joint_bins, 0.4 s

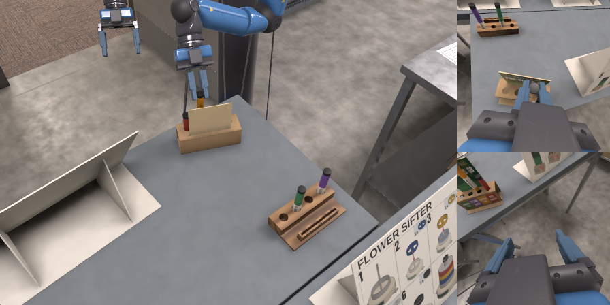R joints 17 -25 136 33 -79 -46, 395 -189 1042, 60 37 -70, 53 -85 0, 88. L joints -31 4 117 -41 -98 54, 509 129 1081, 56 43 -71, 61 -79 0, 20. Torso joints 804. Base. Camera 1242 495 1853, -59 -22 -78, -38 92 2

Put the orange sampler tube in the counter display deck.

128 128 128 128 128 128 238 128 123 115 129 141 139 41 128 128 128 128
